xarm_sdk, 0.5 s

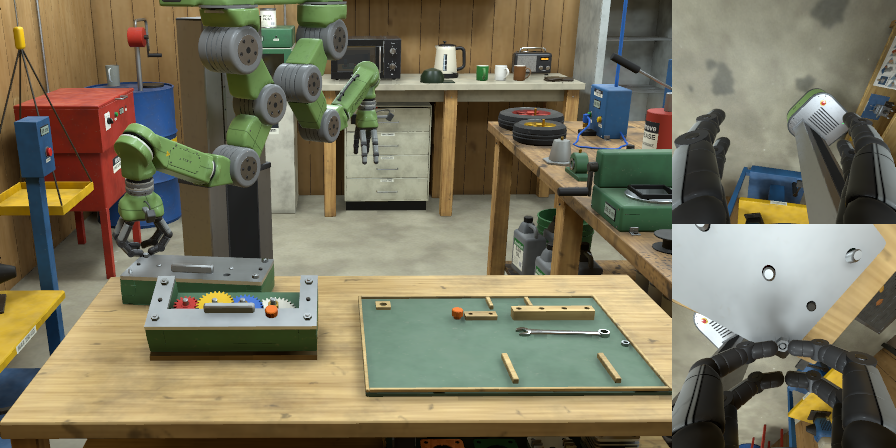R 33 -476 931, -11 6 -99, -47 -88 0, 9, tips 18 -13 130, 18 12 130, -18 8 129, -18 -8 129. L 69 468 978, 0 0 -100, 66 -76 0, 126, tips 18 74 147, 18 -74 147, -18 -74 147, -18 74 147. Base. Camera 1211 -1558 1498, -50 81 -31, 85 53 0
right.set_servo_cartesian([32.8, -476.0, 931.1, 179.9, 7.0, -28.3])
right.set_gripper_position(59)
right.move_thumb(18.2, -13.1, 130.1)
right.move_index(18.4, 11.7, 129.8)
right.move_middle(-18.4, 8.2, 128.8)
right.move_ring(-18.4, -7.9, 128.7)
left.set_servo_cartesian([69.3, 468.2, 977.9, -179.9, 0.1, 40.9])
left.set_gripper_position(850)
left.move_thumb(18.4, 74.0, 146.6)
left.move_index(18.4, -74.1, 146.5)
left.move_middle(-18.4, -74.1, 146.5)
left.move_ring(-18.4, 74.1, 146.5)
base.move(0.0, 0.0, 0.0)

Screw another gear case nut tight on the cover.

right.set_servo_cartesian([42.4, -467.2, 930.1, 179.8, 7.2, -68.4])
right.set_gripper_position(64)
right.move_thumb(18.1, -13.9, 130.1)
right.move_index(18.4, 12.9, 129.9)
right.move_middle(-18.4, 9.1, 128.7)
right.move_ring(-18.4, -8.9, 128.7)
left.set_servo_cartesian([69.4, 467.7, 978.2, -179.8, 0.1, 40.9])
base.move(-0.2, 0.0, 0.0)
